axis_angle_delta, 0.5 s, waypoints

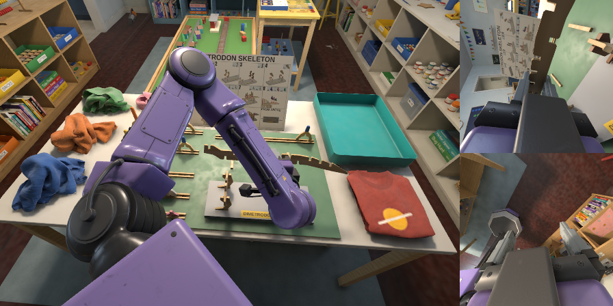R 416 -568 379, 0 0 -100, 0 -100 0, 94. L 453 263 186, 60 71 -37, -28 -26 -93, 29. Base. Head 47 50. Camera 102 57 674, 43 47 -77, 74 -68 0

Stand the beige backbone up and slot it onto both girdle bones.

right position: -0.1 -0.1 0.0; rotation: 0.94 0.33 -0.01 0.1
left position: -3.3 -3.9 -1.5; rotation: 0.69 -0.72 0.06 21.3; gripper: 1.9
base: 0.0 0.0 0.1
head: -0.1 0.0
